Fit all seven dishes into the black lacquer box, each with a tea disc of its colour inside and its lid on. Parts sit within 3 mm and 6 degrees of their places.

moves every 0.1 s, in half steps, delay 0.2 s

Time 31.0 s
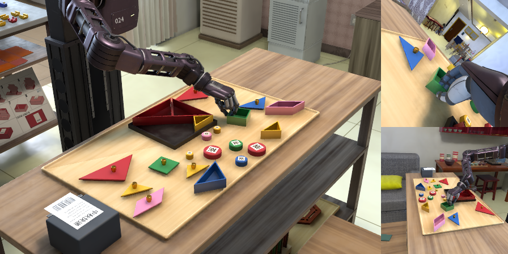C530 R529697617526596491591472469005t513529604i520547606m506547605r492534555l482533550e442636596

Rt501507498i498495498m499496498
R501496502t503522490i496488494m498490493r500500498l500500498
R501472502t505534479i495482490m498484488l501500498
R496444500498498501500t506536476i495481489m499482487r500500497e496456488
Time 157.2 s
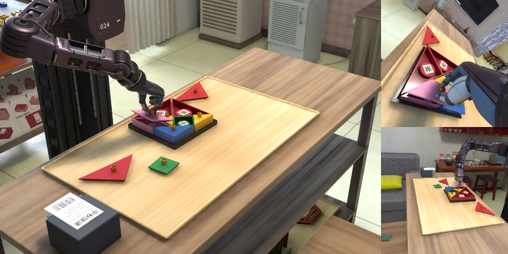C530 R471685599500600500584500554002t514528604i514549606m505537553r491536547l482535543e392617574

hold
R500510500
R500520500501500497500
R500522500
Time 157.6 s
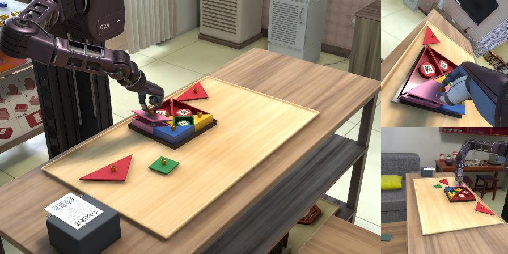C530 R471685599500600500584500554002t514528604i514549606m505537553r491536547l482535543e392617574

R499518503
R501512502
R501510502
R501506502
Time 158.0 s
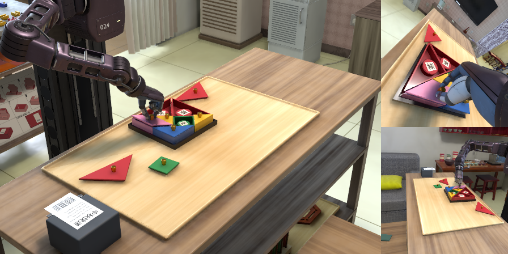C530 R471689598501600501584499554002t514528604i514549606m505537553r491536547l482535543e392619574

hold
R499500503
hold
hold
R501500502t501506499i500494498
